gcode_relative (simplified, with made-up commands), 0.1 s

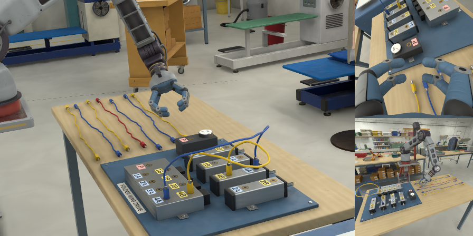R 730 26 108, 1 -73 -68, -93 24 -28, 32, tips 18 -24 131, 18 24 130, -18 24 130, -18 -24 130. Base. Camera 151 -1615 661, 32 89 -31, 93 -36 -7

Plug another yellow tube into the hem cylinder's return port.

G91 G1 X7.1 Y7.3 Z-11.4 A-0.2 B2.5 C3.0 S31.8
